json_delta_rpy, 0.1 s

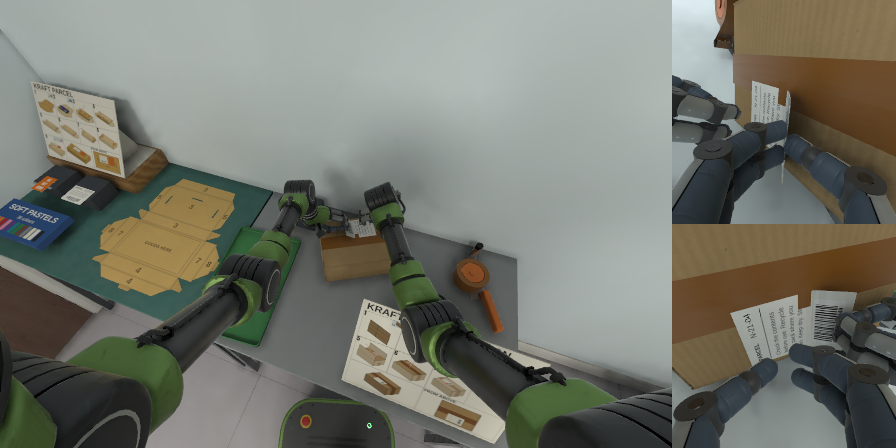R 708 -73 155, 35 36 -86, -19 93 31, 10, tips 0 -14 146, 12 13 147, -12 13 147. L 695 9 131, 16 -77 -61, -12 60 -79, 0, tips 0 8 144, 12 -5 147, -12 -4 146. Base. Camera 109 5 949, 59 3 -81, 6 -100 0

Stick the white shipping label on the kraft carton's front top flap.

{"right": {"position": {"x": -0.7, "y": 0.7, "z": -6.8}}}
